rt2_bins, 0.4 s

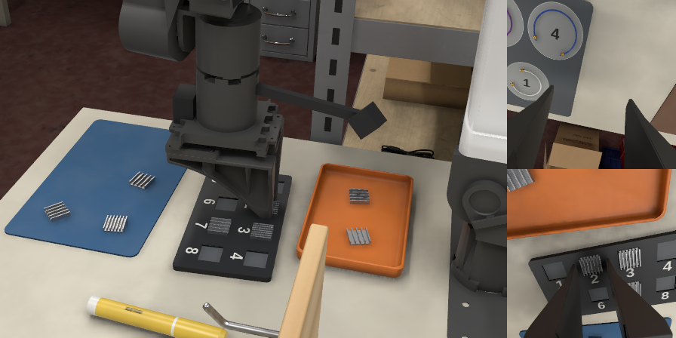R 277 -329 19, 2 1 -100, -8 100 1, 30. L 396 290 109, 6 -5 -100, -2 100 -5, 75. Camera 160 218 454, 19 -79 -58, -97 -25 1

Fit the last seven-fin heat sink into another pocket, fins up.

0 125 129 134 128 130 128 153 128 128 128 128 128 128 0
